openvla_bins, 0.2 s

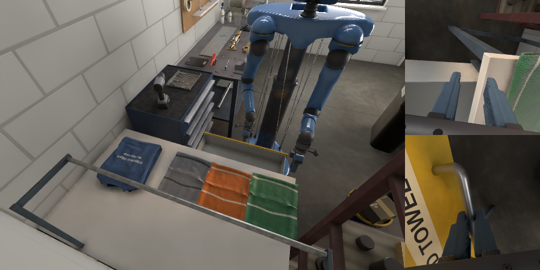R 317 76 1532, -17 94 31, 31 -25 92, 12. L 552 204 1213, -10 86 51, -35 45 -82, 35. Base. Camera 1902, -2 -68 -74

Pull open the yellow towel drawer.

130 125 131 128 128 128 1 128 128 128 128 128 128 94 128 128 128
